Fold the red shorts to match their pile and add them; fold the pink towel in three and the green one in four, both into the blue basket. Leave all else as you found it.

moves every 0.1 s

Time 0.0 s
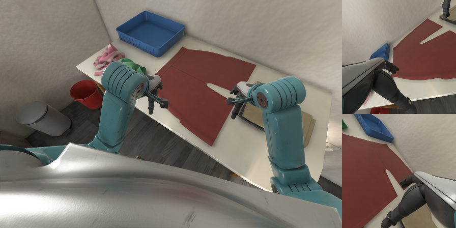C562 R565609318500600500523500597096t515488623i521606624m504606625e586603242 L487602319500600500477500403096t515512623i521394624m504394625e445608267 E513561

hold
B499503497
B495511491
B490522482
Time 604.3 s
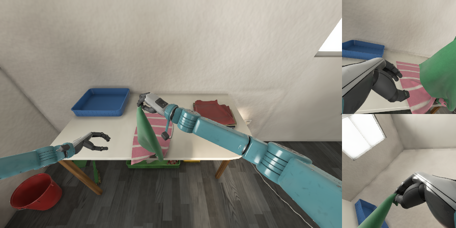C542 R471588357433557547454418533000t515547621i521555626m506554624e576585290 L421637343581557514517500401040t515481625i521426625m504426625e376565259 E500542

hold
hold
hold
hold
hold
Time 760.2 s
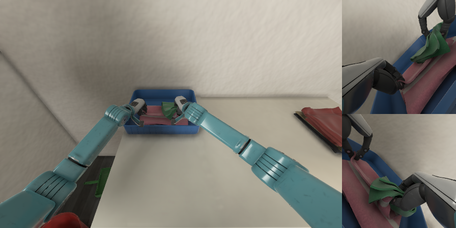C542 R512615382490589544478455586008t517536624i522559626m505557626e572586286 L465618380510591541478542412000t513455622i522445625m505447624e423597275 E500542

R500504493497500500500 L499503492498500500500
R499503494497500500500 L499504493497500500500
R499503494497500499500i498473487 L499503494497500501500
R499503495 L500502495497500501500
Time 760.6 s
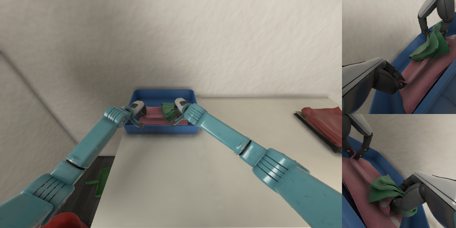C542 R512617379490591541478458588007t516535624i521558626m503556626e573587286 L465620377509592538478539411000t513455622i522445625m505447624e421597274 E500542

R499502496498500499500t504540479 L500501495
R500501498498500500500
hold
hold
hold
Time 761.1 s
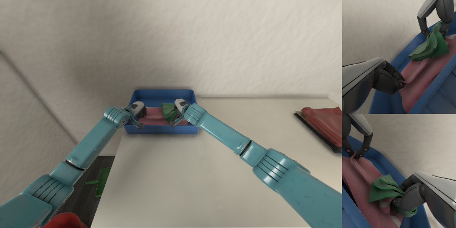C542 R512617378490591539478459589008t516535624i521558626m503556626e573587286 L465620376509593537478538410000t513455622i522445625m505447624e421598274 E500542

hold
Rt505540479
Rt503532486i499479491m501488494 Lt506477488i498519491m499507496
Rt501515495i500490496m501496497 Lt503494498i499507497m499501499
Rt499503500i500498500m501501499 Lt503507502i500499500m499497501
Rt499502500i500499500m501501499 Lt503509502i500499500m500497501
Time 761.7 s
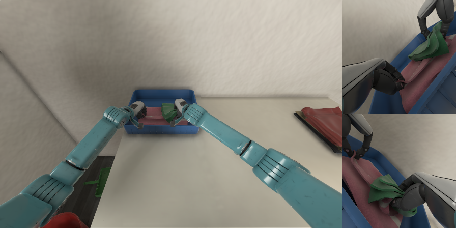C542 R512617378490591539478460589013t516532625i521561626m504559626e573587286 L465620376509593537478538410000t513459623i522443626m504444625e421598274 E500542

Ri500497499 Lt503509502m500498501
Rt499503499i500498499m501501499 Lt502508501i500498500m500497500
Rt499503498i500499498m501502499 Lt501504500i500497500m500497500
Lt500501500
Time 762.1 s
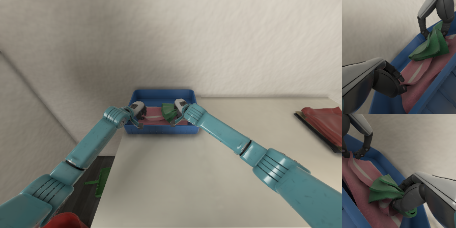C542 R512617378490591539478460589015t515532625i521562626m505561625e573587286 L465620376509593537478538410011t516467624i521441625m504441625e421598274 E500542

Rm500501499
Rt499500499i499500499m500503500 Lt499502500i500497500m500497500
R500500499i499501499m500504500 Li500497500
Rt499499499m499504500
Rm499501500 Lt500501500
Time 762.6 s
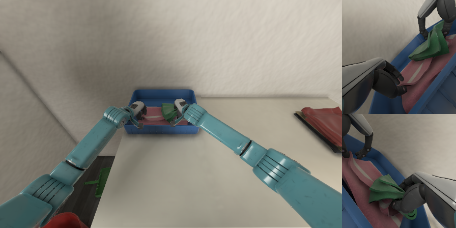C542 R512617378490591539478460589019t515531624i521564625m504565625e573587286 L465620376509593537478538410016t515469624i521438625m504438625e421598274 E500542

Rt500497499i500503500m500502500 Lt500502500i500498500m500498500
R500499500t500496499 L500499500t500503500i500497500m500497500
Rt500496500i501503500
hold
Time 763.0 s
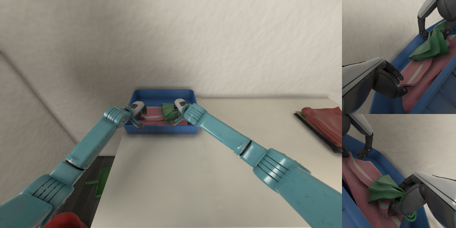C542 R512617378490591539478460589026t514526623i521567625m504567625e573587286 L465619376509593537478538410021t515471624i521435625m504435625e421598274 E500542

Rt501505500i500498500m500498500
Rt502513498i499492499m500496499
Rt503520495i499488497m500493498
Rt502515496
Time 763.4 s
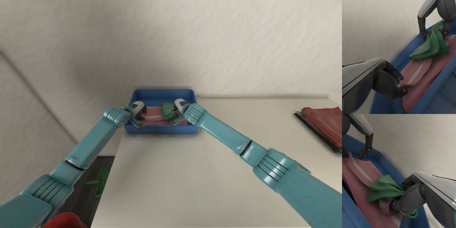C542 R512617378490591539478460589013t515535622i521563624m504563624e573587286 L465619376509593537478538410022t515472624i521435625m504435625e421598274 E500542

Rt501508498i500494498m500497499 Lt500502500i500498500m500498500
R500500499t501502499i500497499m500501500
R500499499t500495501i500502501m500504501 L500499500i500498500
R500499499t500485502i500510501m500511501e503498501 Lt500504500i500496500m500496500
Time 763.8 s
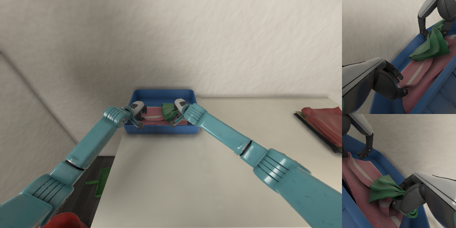C542 R512617378490591539478460589018t515532623i521565625m504565624e574587286 L465619376509593537478538410026t515473624i521433625m504433625e421598274 E500542

R500499499t500485502i500510501m500510501e503497501 L500498500
R500498497t500488501i501509500 L499498498
R500496496t500496500i500503500 L499496497
R501495494 L499495494
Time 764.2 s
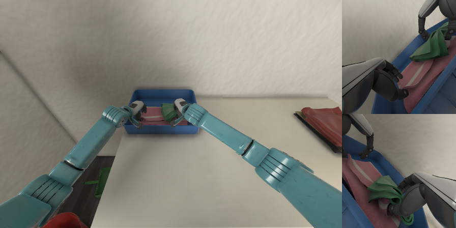C542 R512616377490591539478460589040t515520624i521575625m504573625e575586286 L465618375509592537478538410032t514477624i521430625m504430625e420598273 E500542

R502494492t500501500i500499500 L499493493
R502493491 L499491492
R502492491t500499500i500501500m500501500 L499490491t501501500i500499500m500499500
R501491490i500501500 L498489492
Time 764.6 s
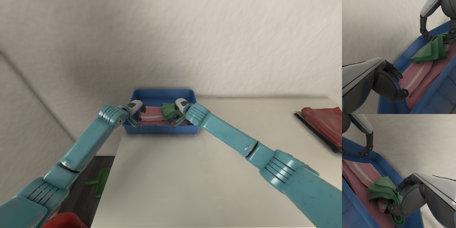C542 R512613373490591539478460589040t515520624i521574625m504574625e578587285 L464614371509592537478538410033t515477624i521429625m504429625e418598272 E500542

R501490490t500498500m500502500 L498489492t500502500i500498500m500498500
R502489489i500501500 L498487491t500502500i500498500
R502488489t500498500i500502500m500503500 L499486491t500503500i500498500m500498500
R502486489m500502500 L498484491i500498500m500498500
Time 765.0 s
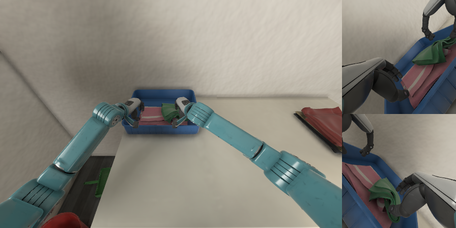C542 R513608368490591539478459589044t515518624i521576625m504576625e580587284 L463609368509592537478538410038t515479624i521427626m504427625e416598271 E500542

R502485489t500497500i500503500m500503500 L497483491t500502500i500498500
R503483489499500499500 L497480491499500501500t500504500i500497500m501497500
R504481490497500499500t500497500i500502500m500502500 L497479491498500501500t500502500i500498500
R506478490496500499500t500497500i500503500m500502500 L497477490497500500500t500505500i500496500m500495500
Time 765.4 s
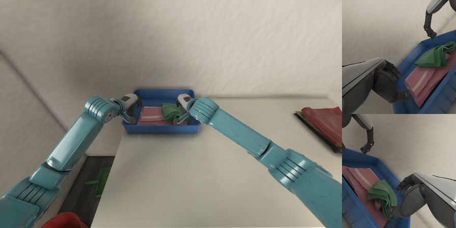C542 R515600364491592537478462590049t515515624i521579625m504579625e583585284 L462600364508593535478536410044t515482624i521424626m504424625e414596272 E500542

R507476490496500499500m500502500e508486506 L496476490497500500500t500502500i500498500m500498500
R508474490497500499500t500497500i500503500m500503500e508485507 L495474490497501501500t500505500i500495500m500495500
R508472491497500499500 L494471490t500502500i500498500m500498500e491486510
R510470491496500499500t500496500i500503500m500504500 L494470490498500501500t500506500i500494500m500495500e492485510
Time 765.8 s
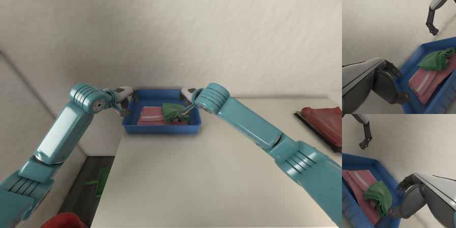C542 R518589359492594533477466591056t515512624i521582625m504582625e586580287 L460589359508594532477533409052t515486624i521420626m504419626e411592275 E500542

R510471491496500499500 L494471491497500500500m500496500
R506481494i500502500m500502500 L497481494498500500500
R502493498
hold
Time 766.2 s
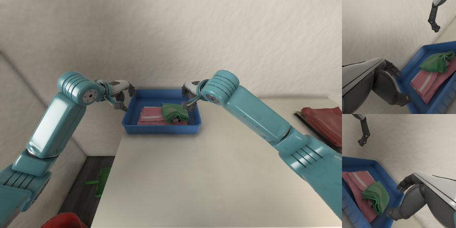C542 R520582357493595530477469592060t515509624i521584625m504584625e588575288 L459582357508595530477531408060t515491624i521416626m504416626e410588278 E500542

hold
hold
R494505512498501500500t501501500i500499500m500499500
R488509523496502499500t501503500i500497500m500497500
R486511527495503499500t501505500m500499500
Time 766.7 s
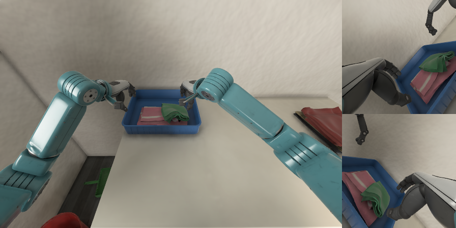C542 R518584362494596527478472594058t515510624i521583625m504583625e583574291 L459582357507595530477531408060t515491624i521416626m504416626e410588278 E500542

R487512525496503499500t501511500i500494500m500497500
R488512523496503499500t500501500i500499500m500499500
R489512521496503499500t500507500i500494500m500496500
R490513519496503499500t499498500i500499500m500498500
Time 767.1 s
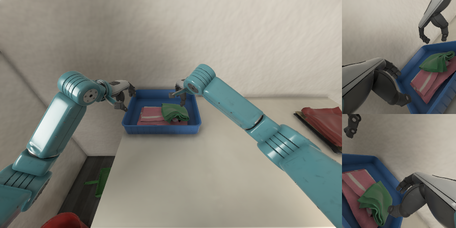C542 R513589371496598521482479596049t516516624i521579625m504581625e573572294 L459582357507595530477531408060t515491624i521416626m504416626e410588278 E500542

R491513517496503499500t500503500i500498500
R492513514496503499500t500509498i500494499m500497499
R494513512496503499500t500499500i500499500m500497500
R495515510497502500500i500501500m500498500
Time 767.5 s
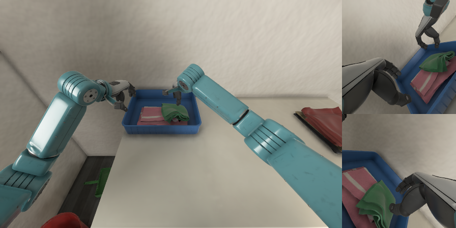C542 R510595377498599514486486598039t516522623i521574625m504577625e564569296 L459582357507595530477531408060t515491624i521416626m504416626e410588278 E500542

R495515508497502500500
R496516506497502500500t500498500
R497516506497502499500
R498516505497501499500
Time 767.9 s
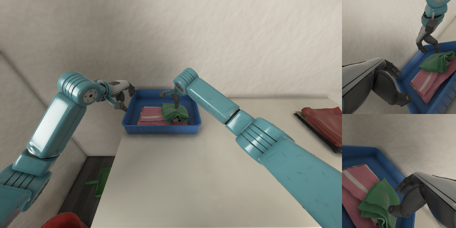C542 R508602380499600509489491599045t515517624i521576625m504577625e558568297 L459582357507595530477531408060t515491624i521416626m504416626e410588278 E500542

R497514503498501500500
R498513501499501500500
R498512500
R499512500
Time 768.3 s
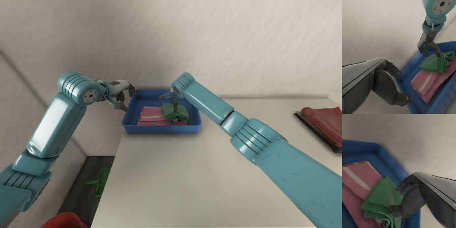C542 R507607381500600507490493599045t515517624i521576625m504577625e555568296 L459582357508595530477531408060t515491624i521416626m504416626e410588278 E500542

R500511500
R500511500
R499510500
R499508500
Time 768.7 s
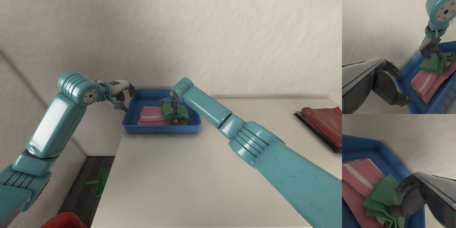C542 R507612381499600507490493599045t515517624i521576625m504577625e555570295 L459582357508595530477531408060t515491624i521416626m504416626e410588278 E500542

R499507500
R499506500
R499505500
R498505500e501498501
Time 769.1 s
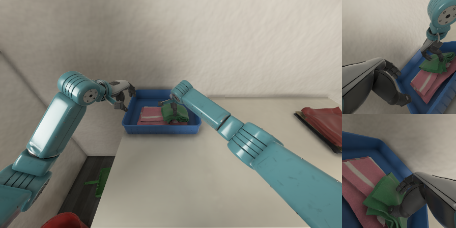C542 R507614381500600507490493599046t515517624i521576625m504577625e554571295 L459582357508595530477531408060t515491624i521416626m504416626e410588278 E500542

R498505500e501496502
R499504501e501497501
R499504500t500500501e500498501
R499504500
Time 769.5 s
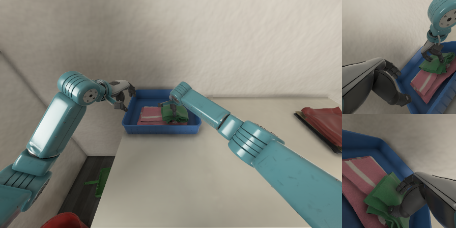C542 R506616381500600507490493599046t515516624i521576625m504577625e554570296 L459582357508595530477531408060t515491624i521416626m504416626e410588278 E500542

R499502500
Rt500501500
R499501500
hold
Rt500501500
Rt501501500
R499502500
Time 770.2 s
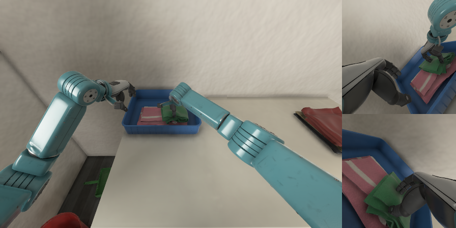C542 R506617381499600507490493599046t514517625i521576625m504577625e554569296 L459582357508595530477531408060t515491624i521416626m504416626e410588278 E500542

R499504500
R499505500e500498501
R499505500e501497502
R500504501e500498501
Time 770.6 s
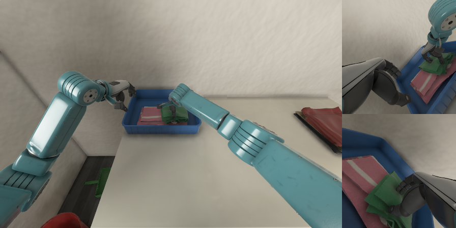C542 R505618381500600507490493599045t515517625i521576625m504577625e554569296 L459582357508595530477531408060t515491624i521416626m504416626e410588278 E500542

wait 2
R499502500t501500499
hold
Rt502500500i500501501
hold
R500502500
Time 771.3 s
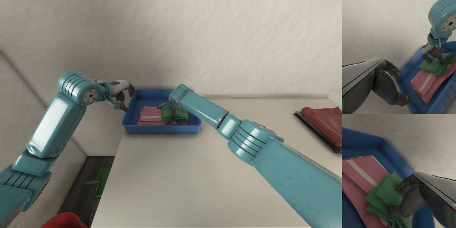C542 R505618381499600507490493599046t515517624i521577626m504577625e553569296 L459582357508595530477531408060t515491624i521416626m504416626e410588278 E500542

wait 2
R500501500
R500499500i500500499
R500497500
R500495501
